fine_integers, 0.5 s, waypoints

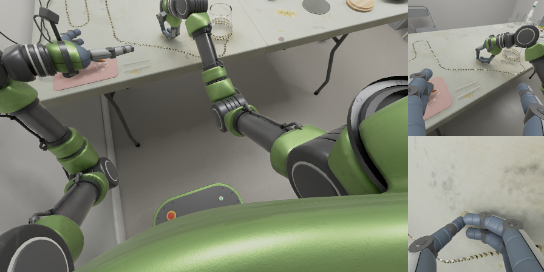R 792 -91 14, 36 19 -91, -80 -43 -41, 0, tips 0 -24 146, 12 -8 133, -12 -8 133. L 568 105 190, 74 -51 -43, -57 -82 0, 126, tips 0 75 145, 12 -74 147, -12 -74 147. Camera 91 -18 525, 39 -13 -91, -31 -95 0
79189,-9107,1405,-23728,14189,-3084,0,0,-2399,14572,1151,-804,13328,-1151,-804,13328,56753,10490,18995,23037,-7218,14629,12610,0,7518,14543,1151,-7408,14653,-1152,-7409,14653

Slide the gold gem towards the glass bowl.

79209,-9223,1044,-23728,14192,-3081,0,0,-2372,14566,1152,-830,13231,-1151,-830,13231,56752,10481,18995,23042,-7225,14630,12610,0,7519,14542,1152,-7410,14652,-1151,-7410,14652
